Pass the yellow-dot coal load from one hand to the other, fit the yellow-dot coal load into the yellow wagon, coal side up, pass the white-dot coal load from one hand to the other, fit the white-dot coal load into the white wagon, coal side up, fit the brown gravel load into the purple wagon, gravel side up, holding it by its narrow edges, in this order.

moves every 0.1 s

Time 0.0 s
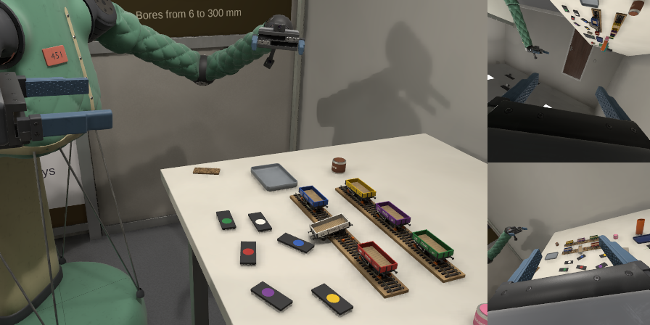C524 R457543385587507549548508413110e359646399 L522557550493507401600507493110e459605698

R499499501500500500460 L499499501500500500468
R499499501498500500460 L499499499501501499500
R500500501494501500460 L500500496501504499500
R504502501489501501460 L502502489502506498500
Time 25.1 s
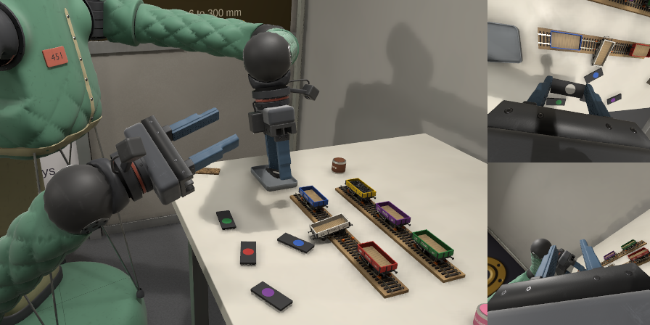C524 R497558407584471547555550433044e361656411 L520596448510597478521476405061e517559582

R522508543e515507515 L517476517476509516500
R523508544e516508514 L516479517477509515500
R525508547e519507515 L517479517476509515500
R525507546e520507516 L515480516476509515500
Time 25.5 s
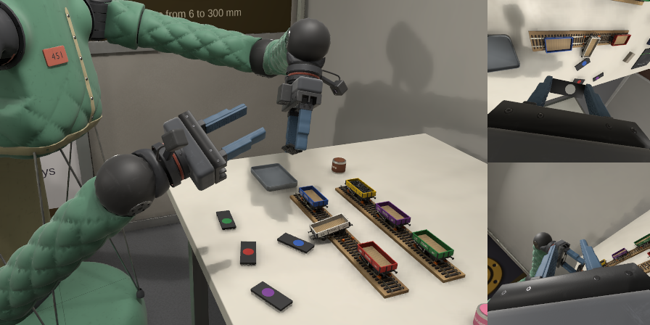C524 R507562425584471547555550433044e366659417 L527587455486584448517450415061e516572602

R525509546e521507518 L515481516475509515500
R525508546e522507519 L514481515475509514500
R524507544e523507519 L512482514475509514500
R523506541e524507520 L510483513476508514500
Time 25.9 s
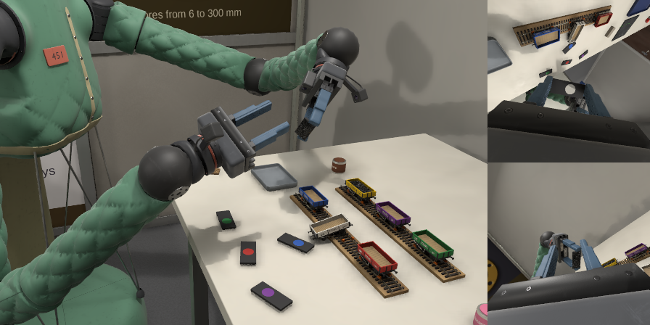C524 R518566443584471546555550433044e375662425 L533580461463557426520427434061e511589612

R521505536 L508485512477507514500
R519504532 L506486510478507513500
R516503526 L501489505481506511500
R513501520 L498492501485504508500
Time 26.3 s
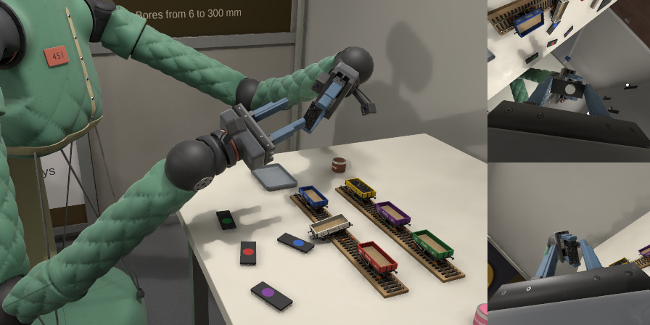C524 R526568455584471546555550433044e382664432 L535575464449527418529415455061e504605611

R510500514 L495494499489503506500
R506500510 L493496497493502504500
R503499505
hold
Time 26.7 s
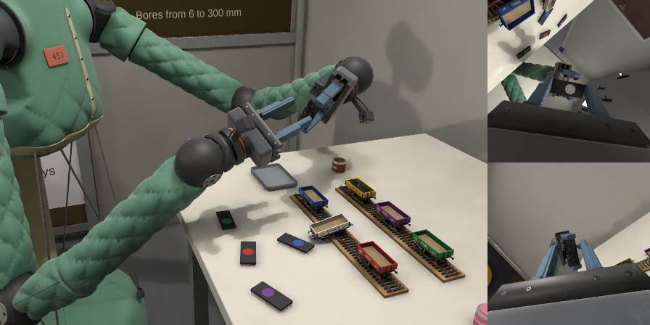C524 R529569458584471547555550433044e386665435 L534574463447517417532413461061e501611608

hold
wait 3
R498498500 L498498500
hold
hold
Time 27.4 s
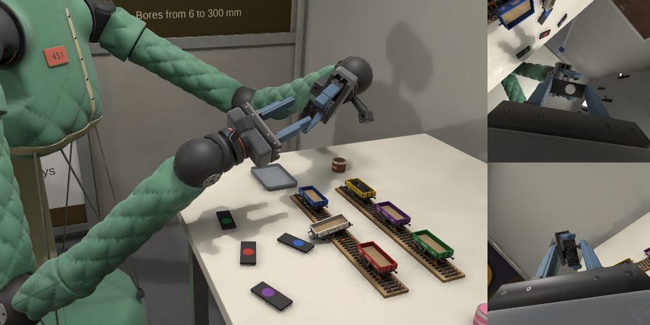C524 R528569458584471547555550433044e385665435 L533574463447518417532413461061e501611608

hold
R503499504
R506499507501500501500
R509498509
R509498509
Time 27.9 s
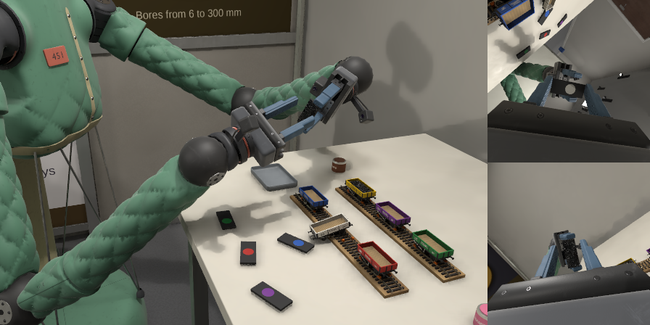C524 R531569460584471546554551433044e388665436 L534574463447517417532413461061e501611608

R507498508
R504498505
R502498503
hold
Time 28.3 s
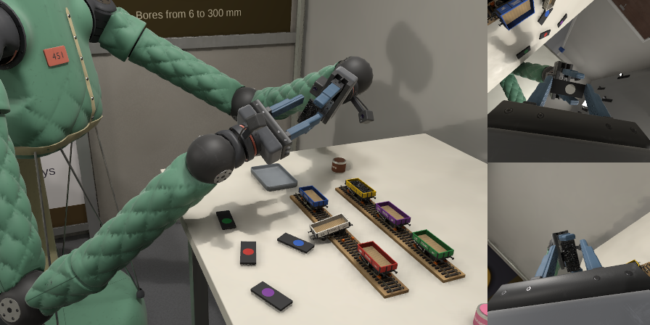C524 R533569462584471546554551433044e390664438 L533574463447517417532413461061e501611608

hold
R499498501500500500480
hold
hold
hold
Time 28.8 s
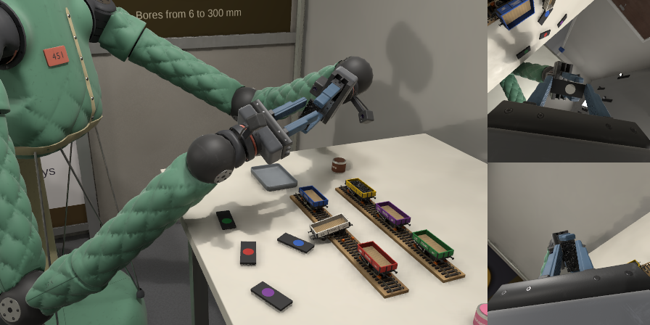C524 R533569462584471546554551433027e390664438 L534574463447517417532413461061e501611608

R499499501
hold
R499499501499500500496
hold
hold
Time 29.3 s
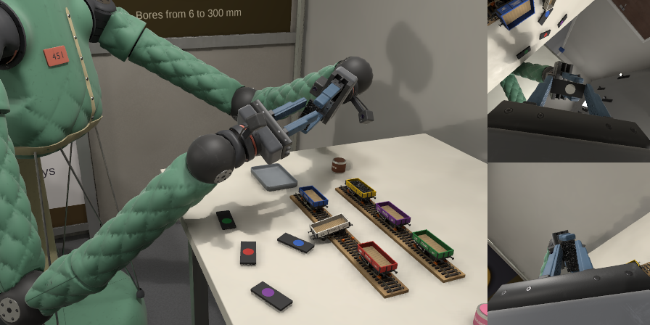C524 R533569462584471547554551433026e390664437 L534574463447518417531413461061e501611608

L499498501500500500514
hold
hold
R499498502
hold
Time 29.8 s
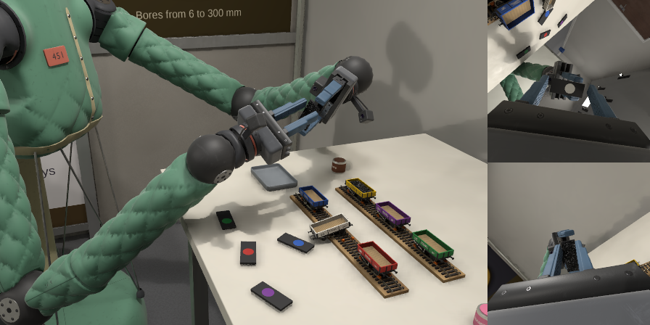C524 R533569462584472546554551433026e390664437 L533574463447518417531413461075e501611608

hold
R496499498 L502499505
R491500493 L508499510
R488502489497501502500 L509501519501500498500
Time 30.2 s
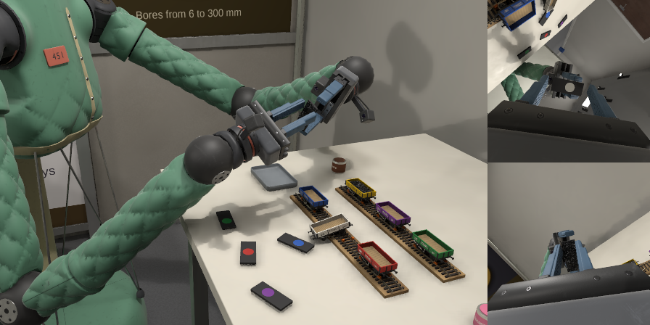C524 R532569461584472546554551433026e388664436 L535574465447518417532413461075e501611608

R489506487493502507500 L504505527504499495500
R491511486488503512500 L493510532509496490500
R494515486483503516500 L480514530514495485500
R496516487481503517500 L469515526517495482500
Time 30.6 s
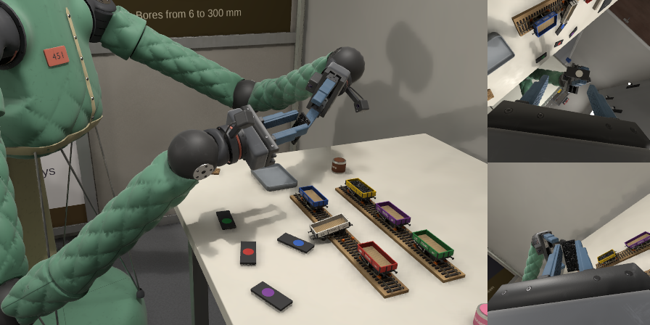C524 R528574455588492546544546423026e384660425 L533578476454534418522415452075e502607623

R498518487481503518500 L462516522519495482500
R500520488481502519500 L459516520520494481500
R501520488481501519500 L458515518520495481500
R501521489480500520500 L456515518520496481500
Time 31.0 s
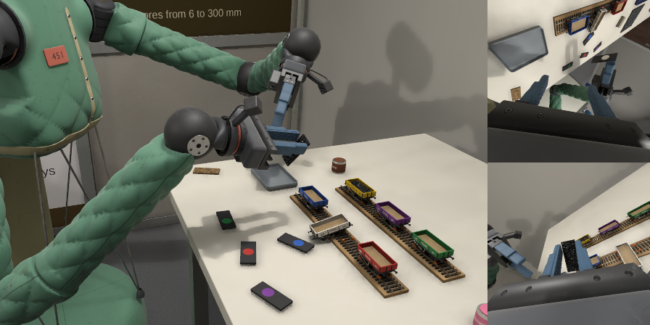C524 R528583449587527541531534411026e386649408 L516586484474566429505428431075e505596637

R500522490480500520500 L456514517520496482500
R500522490481499520500 L455513516521496482500e513469495
R500523491482498520500 L456512515521496483500e515468486
R500522491483497520500 L456512514521497483500
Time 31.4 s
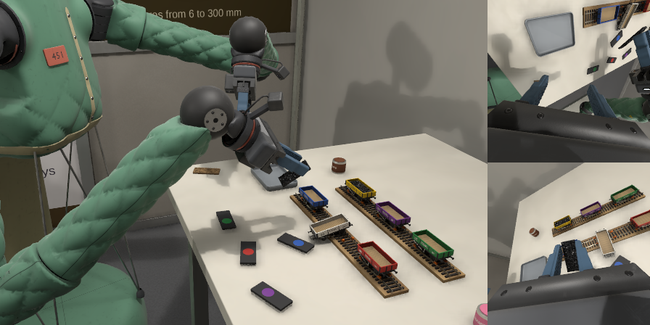C524 R529593445574560530526516405026e393635394 L498592490498587451494451413075e510582636

R500521493484497518500 L458511514521497483500
R499519495487498516500e522481493 L462508513521497484500
R499518496489498513500e518487498 L466506511520497486500
R499515498492498510500 L472504509517498488500e510473458
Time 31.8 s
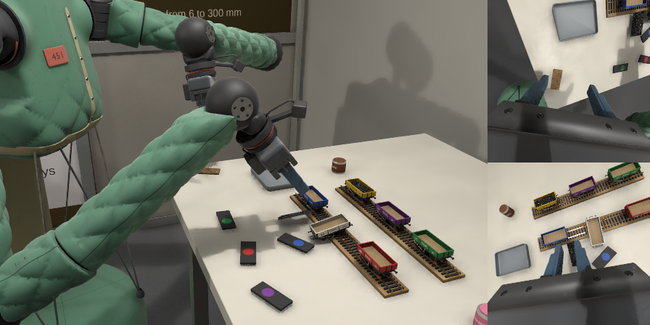C524 R529602441557580518527503404022e401626389 L483596495521595479490480402075e516571621

R499508500 L485502505510499493500e506481476
hold
hold
hold
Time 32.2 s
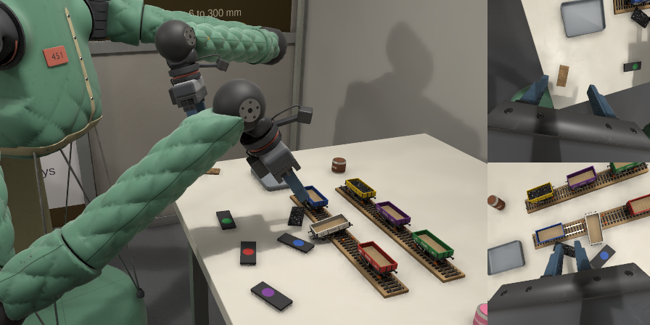C524 R529605441553583516527501404022e402625389 L479597496527595487490489401075e517565615

L499499501
R499498500500499500500
R499497500499497501500
R498496500497493501500
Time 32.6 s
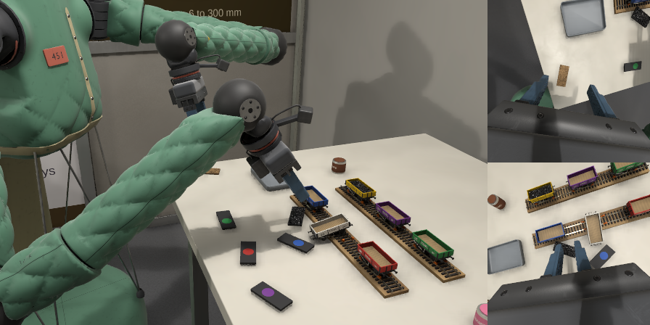C524 R529604441553583517528501404022e402624388 L479597496527595487490489401075e517565614

R498497500495488502500
R497498500494484502518
R497499499494479503500
R496501499494476503500
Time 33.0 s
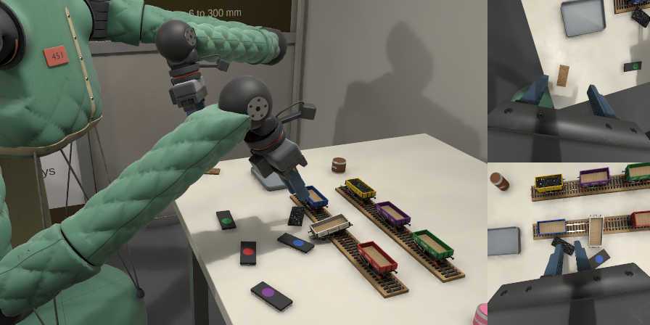C524 R528604441545587521550495414024e403619385 L479597496527595487490489401075e517565615

R497501499494475503500e508489496
R496501499494474503500
R496502499495473502500
R496501499496474501500
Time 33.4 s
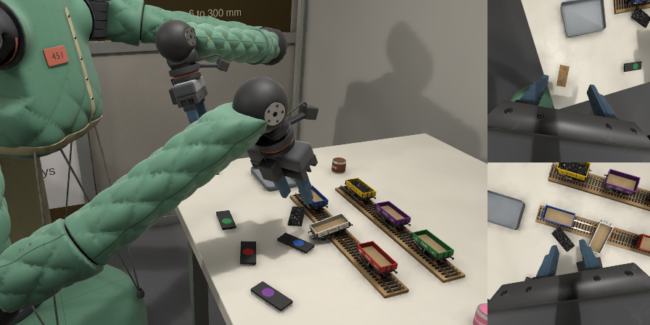C524 R527606440533590529578491439040e405614382 L479597496527595487490489401075e517565615

R496502500497476501500
R497501501497479501500
R498501500498481501500
R498501501499485501500e508500504
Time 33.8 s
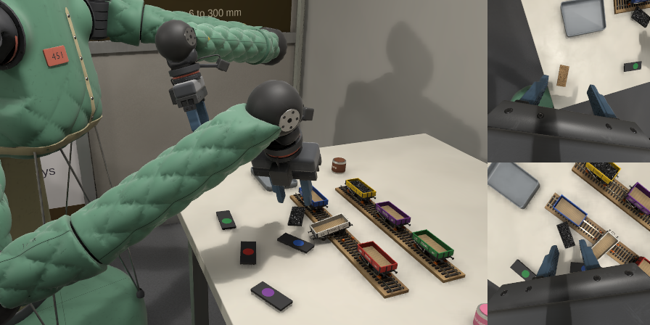C524 R526607439521592534594490467040e407610381 L479597496527595487490489401075e517565615

R498500501500490500500
R499500502500494500500
hold
hold
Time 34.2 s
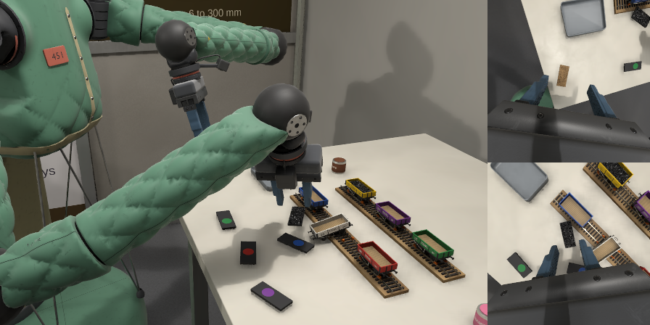C524 R525608439517592536597491477040e408610381 L479597496527595487490489401075e517565615

hold
R500502503
R501507506
R502513507
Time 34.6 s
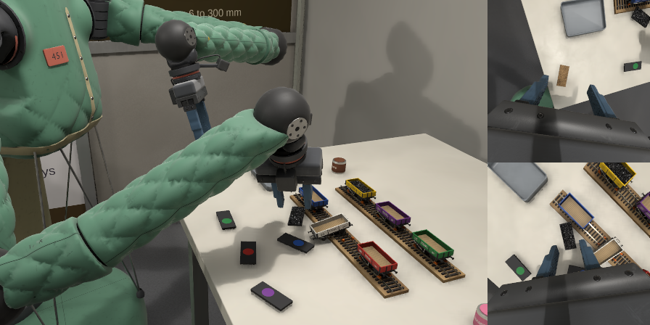C524 R526610441517592536597491477040e408611382 L479597496527595487490489401075e517565615

R503516507
R502516507
R501514506
R501510505
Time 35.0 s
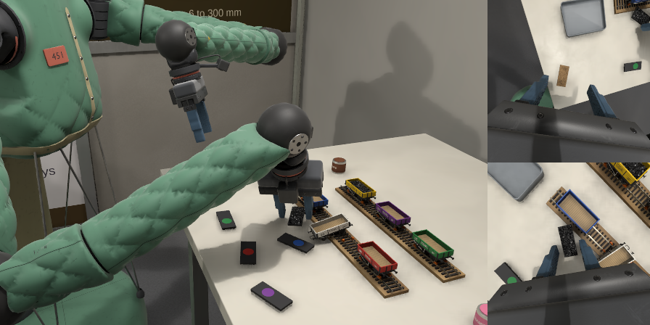C524 R527617443517592536597491477040e408613383 L479597496527595487490489401075e517565615

R501506504
hold
hold
R499499501500500500483
hold
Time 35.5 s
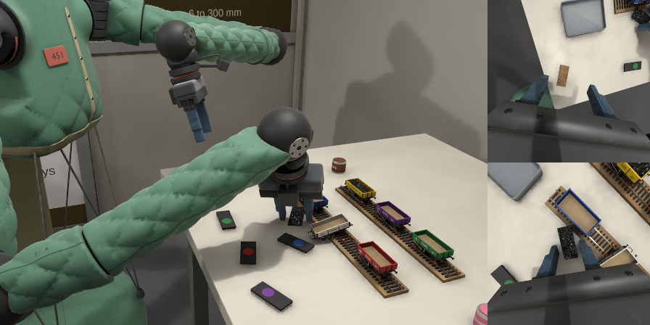C524 R527619443517592536597491477040e408614384 L479597496527595487490489401075e517565615

hold
R500498501
hold
R500498501500500499496
hold
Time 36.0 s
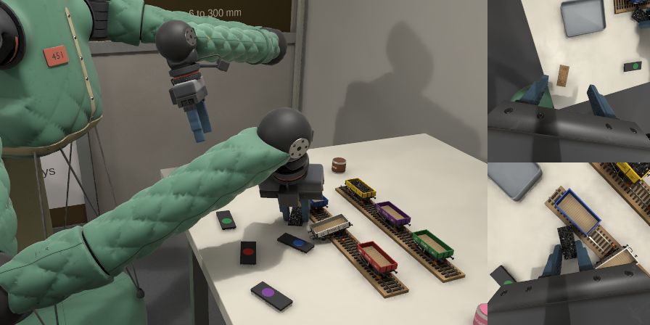C524 R527619443518592536597490477026e408614384 L479597496527595487490489401075e517565615

hold
R496491500
R494483499
R493472498500501500500e506494499
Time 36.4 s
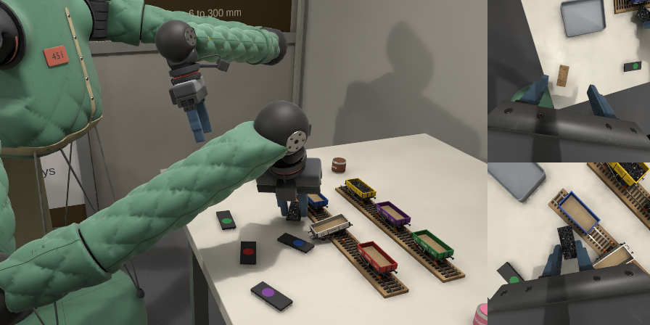C524 R526614443518592536597490476026e407613383 L479597496527595487490489401075e517565615

R493467498500505500500e507494499
R497470499500513500500
R502477500501520500500
R506484501502525500500
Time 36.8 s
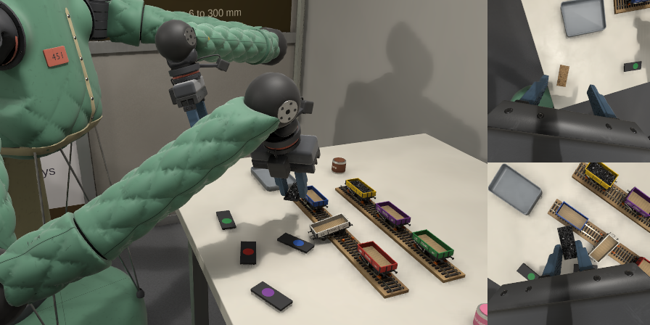C524 R526604442525591532590491457026e409611382 L479597496527595487490489401075e517565615

R508490502503526499500
R509494502504526498500e502511509
R509496502504526498500e502513511
R509498502505526497500e502515512
